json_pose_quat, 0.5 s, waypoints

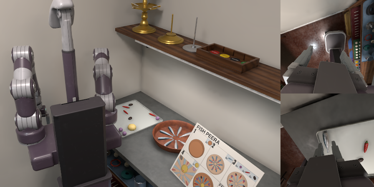R 440 -307 47, -1 0 -100, 13 -99 0, 30. L 293 129 136, -1 0 -100, -26 -97 0, 94. Base. Camera -1173 246 1118, 78 -40 -48, -45 -89 3
{"right": {"position": [0.440, -0.307, 0.047], "rotation": [0.001, -0.998, -0.066, 0.005], "gripper": 0.030}, "left": {"position": [0.293, 0.129, 0.136], "rotation": [0.001, 0.991, -0.132, -0.003], "gripper": 0.094}, "base": [0.000, 0.000, 0.000]}

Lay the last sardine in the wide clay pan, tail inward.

{"right": {"position": [0.441, -0.306, 0.019], "rotation": [0.001, -0.997, -0.073, 0.006]}, "left": {"position": [0.293, 0.128, 0.137]}, "base": [0.000, 0.000, 0.001]}
